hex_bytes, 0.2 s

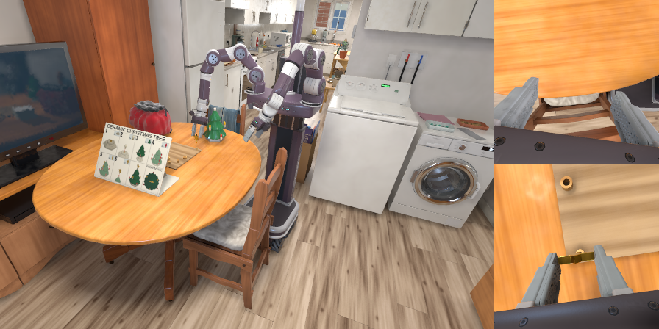R -287 709 1576, -16 91 -39, -92 1 39, 44. L 59 537 1210, -40 90 20, 60 9 79, 94. Base. Camera 822, 3 50 87, 100 -6 0

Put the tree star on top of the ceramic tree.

79781A69C8127FC7F8A1D800800800800800800000800800800
